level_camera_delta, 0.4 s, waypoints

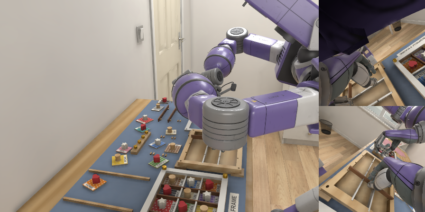R 184 486 907, 3 100 -8, -22 -7 -97, 0, tips 15 40 125, 23 55 125, 5 53 126, -10 44 55. L 167 446 767, 0 100 0, -95 0 31, 12, tips 15 -33 125, 23 -60 125, 7 -60 125, -10 -40 66. Base. Camera 531, -2 37 93, 100 5 0

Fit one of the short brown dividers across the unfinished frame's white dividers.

R501503502501500502500t500521492i498490496m501489494r500500500 L500500500500500500499t499500500i500500500m500501500r500500500
